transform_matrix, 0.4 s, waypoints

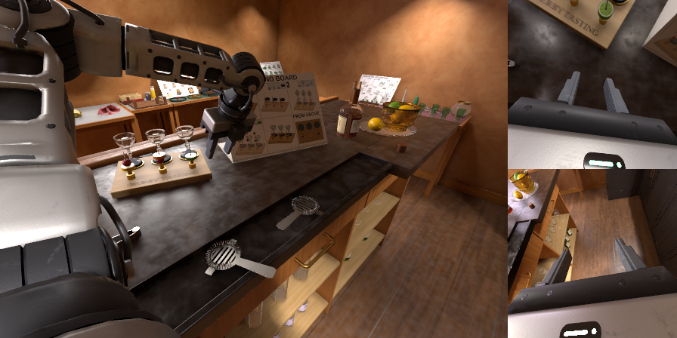R 530 -233 247, 84 11 -53, 14 -99 0, 76. L 379 505 141, -5 45 -89, 100 -2 -7, 42. Base. Head 48 30. Camera 101 67 383, 58 64 -50, 74 -67 0
right matrix: 0.525 0.135 0.840 0.530 0.072 -0.991 0.115 -0.233 0.848 0.000 -0.530 0.247; gripper: 0.076
left matrix: 0.051 0.997 -0.055 0.379 0.890 -0.021 0.455 0.505 0.453 -0.072 -0.889 0.141; gripper: 0.042
base: 0.000 0.000 0.000
head: 0.837 0.523

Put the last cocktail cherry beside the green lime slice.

right matrix: 0.525 0.136 0.840 0.530 0.072 -0.991 0.115 -0.232 0.848 0.000 -0.530 0.247
left matrix: -0.010 0.996 -0.087 0.378 0.886 0.050 0.461 0.488 0.463 -0.073 -0.883 0.141
head: 0.834 0.523
